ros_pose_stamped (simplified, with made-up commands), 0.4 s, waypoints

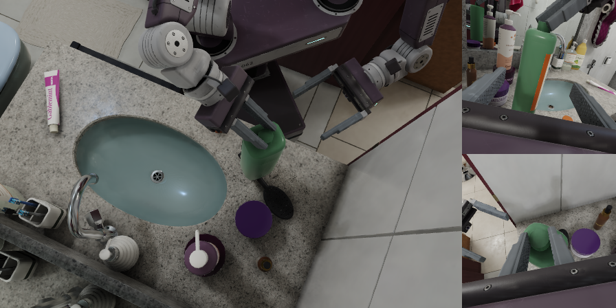R 418 -193 310, 53 48 -70, 68 -74 1, 30. L 389 -58 227, 17 -98 -11, -98 -18 0, 104. Camera 594 -332 1005, -23 9 -97, 35 94 0
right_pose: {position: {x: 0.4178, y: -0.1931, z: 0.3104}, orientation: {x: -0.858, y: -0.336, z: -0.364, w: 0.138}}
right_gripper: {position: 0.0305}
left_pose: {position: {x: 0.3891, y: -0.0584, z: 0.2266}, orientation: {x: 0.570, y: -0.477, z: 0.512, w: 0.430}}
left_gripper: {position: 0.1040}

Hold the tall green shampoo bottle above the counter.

right_pose: {position: {x: 0.4020, y: -0.1406, z: 0.2965}, orientation: {x: -0.835, y: -0.390, z: -0.352, w: 0.164}}
right_gripper: {position: 0.0188}
left_pose: {position: {x: 0.3886, y: -0.0583, z: 0.2267}, orientation: {x: 0.570, y: -0.477, z: 0.512, w: 0.430}}
